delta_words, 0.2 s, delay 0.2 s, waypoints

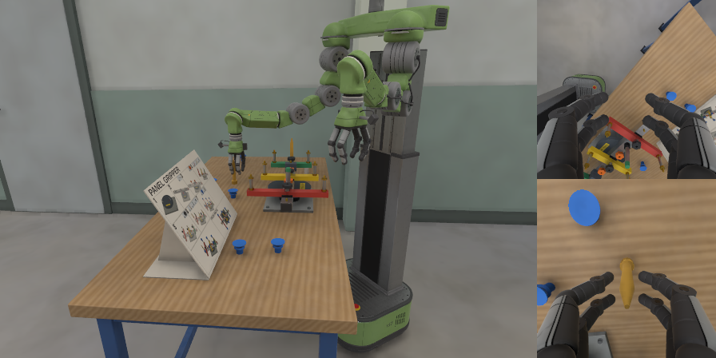R -162 500 1564, 0 100 0, 21 1 98, 34, tips 18 -25 147, 18 25 147, -18 25 146, -18 -25 147. L 234 276 973, -1 100 0, -84 0 -54, 51, tips 18 33 147, 18 -33 147, -18 -34 146, -18 34 147. Base. Camera 572, -1 33 94, 100 2 0

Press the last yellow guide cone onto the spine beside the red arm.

R left 1 down 1 away 2 tipaway 1 close 24t500514496i500481494m500482495r500518494 L near 1 ccw 1 open 1t500500500i500500500m500500501r500500500 B500500501
